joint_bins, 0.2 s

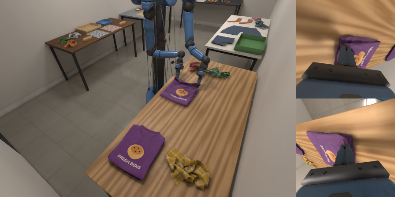R joints -44 -5 103 -28 -98 11, 382 -67 877, 32 -35 -88, -41 79 -46, 5. L joints -11 16 77 21 -74 -141, 585 41 876, 26 -39 -88, 44 -76 47, 3. Torso joints 767. Base. Camera 1422 -906 1798, -66 31 -68, 46 89 -4

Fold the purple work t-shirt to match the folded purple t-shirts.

112 133 109 107 126 145 18 138 121 124 153 144 109 0 128 128 128 128
